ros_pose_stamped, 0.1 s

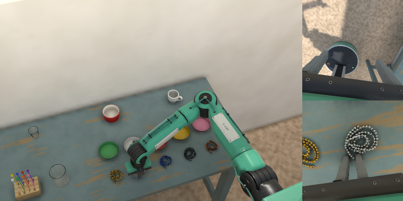R 446 -580 12, 0 0 -100, -100 6 0, 16. L 571 -88 322, 0 0 -100, 0 -100 0, 110. Camera 697 136 1523, -25 -57 -78, -92 39 1
right_pose: {position: {x: 0.4457, y: -0.5798, z: 0.0120}, orientation: {x: -0.687, y: 0.727, z: -0.001, w: 0.001}}
right_gripper: {position: 0.0159}
left_pose: {position: {x: 0.5714, y: -0.0880, z: 0.3222}, orientation: {x: -1.000, y: -0.001, z: 0.001, w: 0.001}}
left_gripper: {position: 0.1100}

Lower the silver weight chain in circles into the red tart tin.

right_pose: {position: {x: 0.4455, y: -0.5790, z: 0.0105}, orientation: {x: -0.687, y: 0.727, z: -0.001, w: 0.001}}
right_gripper: {position: 0.0158}
left_pose: {position: {x: 0.5713, y: -0.0878, z: 0.3222}, orientation: {x: -1.000, y: -0.001, z: 0.001, w: 0.000}}
